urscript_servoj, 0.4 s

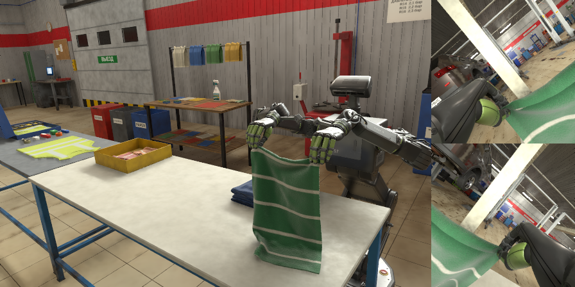R joints 111 28 -86 83 46 -61 61, 678 -94 351, 59 5 -81, 80 7 59, 0, tips 16 43 122, 17 59 126, 4 55 125, -12 50 122, -28 52 109. L joints 97 31 -65 84 38 -70 49, 681 148 348, 58 -1 -81, -81 2 -58, 1, tips 16 -37 124, 21 -53 126, 6 -54 126, -13 -46 122, -28 -49 110. Torso joints 304. Base. Camera 1607 640 729, -66 -69 -29, -71 71 -6
servoj([1.9304, 0.4913, -1.5059, 1.4432, 0.8030, -1.0653, 1.0697]) # right
rq_move(255) # right
set_thumb([0.016, 0.043, 0.122]) # right
set_index([0.017, 0.059, 0.126]) # right
set_middle([0.004, 0.055, 0.125]) # right
set_ring([-0.012, 0.050, 0.122]) # right
set_little([-0.028, 0.052, 0.109]) # right
servoj([1.6922, 0.5381, -1.1363, 1.4698, 0.6547, -1.2210, 0.8581]) # left
rq_move(252) # left
set_thumb([0.016, -0.037, 0.124]) # left
set_index([0.021, -0.053, 0.126]) # left
set_middle([0.006, -0.054, 0.126]) # left
set_ring([-0.013, -0.046, 0.122]) # left
set_little([-0.028, -0.049, 0.110]) # left
set_torso([0.304])
set_base([0.000, 0.000, 0.0000])

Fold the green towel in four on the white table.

servoj([1.9307, 0.4941, -1.5056, 1.4483, 0.8008, -1.0674, 1.0719]) # right
set_thumb([0.020, 0.071, 0.106]) # right
set_index([0.019, 0.037, 0.117]) # right
set_middle([0.005, 0.046, 0.120]) # right
servoj([1.6914, 0.5390, -1.1364, 1.4720, 0.6532, -1.2209, 0.8596]) # left
rq_move(255) # left
set_thumb([0.020, -0.074, 0.105]) # left
set_index([0.019, -0.032, 0.116]) # left
set_middle([0.005, -0.042, 0.120]) # left
set_ring([-0.013, -0.047, 0.122]) # left
set_little([-0.027, -0.049, 0.109]) # left
set_base([0.000, 0.000, 0.0005])
